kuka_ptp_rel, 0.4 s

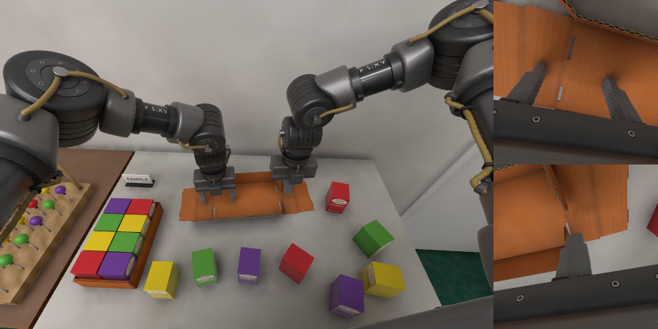R joints 109 25 -123 113 -60 6 1, 476 -196 73, 0 0 -100, -10 -99 0, 0. L joints 100 -6 -125 83 -55 14 -3, 520 6 14, 0 0 -100, -6 -100 0, 75. Torso joints 686. Base. Head -10 47. Camera 126 -13 581, 67 -12 -73, -18 -98 0

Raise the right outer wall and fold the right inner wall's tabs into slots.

R: PTP_REL {A1 -0.51, A2 10.52, A3 -2.03, A4 -4.31, A5 -1.78, A6 0.11, A7 -14.49}
R: GRIP(0.3)
L: PTP_REL {A1 2.78, A2 2.64, A3 9.01, A4 4.99, A5 -8.63, A6 -0.29, A7 31.64}
L: GRIP(75.0)
SET_torso({t1 2.0})
SET_base({forward 0.4, left 0.0, turn_left 0.02})
